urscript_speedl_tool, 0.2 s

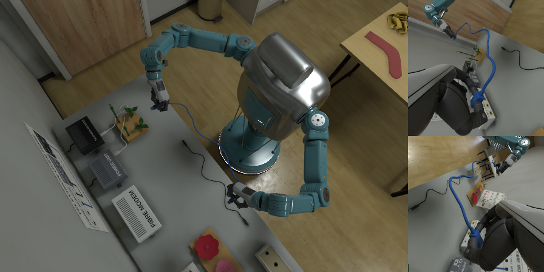R -140 1079 566, -31 91 -28, 59 -4 -80, 4, tips 19 33 107, 18 59 108, 7 45 63. L 170 1075 172, -35 90 -24, 64 4 -77, 4, tips 18 -33 106, 21 -59 109, 6 -45 62. Base. Camera 2182, 5 93 38, 100 -6 0

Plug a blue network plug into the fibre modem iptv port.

speedl(in_tool([-0.005, -0.006, -0.004, -0.04, 0.00, -0.07]), a=5) # right
rq_move(255) # right
set_thumb([-0.005, -0.040, 0.027]) # right
set_index([-0.010, 0.033, 0.027]) # right
set_middle([0.000, 0.002, -0.007]) # right
speedl(in_tool([-0.001, -0.012, -0.004, 0.03, 0.00, 0.07]), a=5) # left
rq_move(255) # left
set_thumb([0.000, 0.000, 0.000]) # left
set_index([0.000, 0.000, 0.000]) # left
set_middle([0.000, 0.000, 0.000]) # left
set_base([0.000, 0.000, 0.00])
